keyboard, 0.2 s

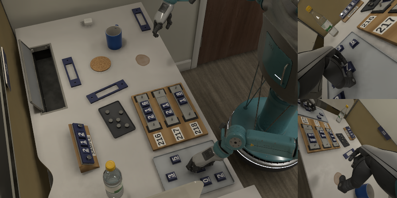R 61 1035 1180, 0 100 0, -65 0 -76, 35, tips 15 12 111, 15 82 112, 6 44 74. L 197 1223 618, 0 100 0, 95 0 32, 14, tips 17 -26 106, 17 -67 108, 7 -43 68. Base. Camera 1228, 0 79 62, 100 0 0

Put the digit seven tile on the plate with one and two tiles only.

L> r11 x14 middle 0 0 -2
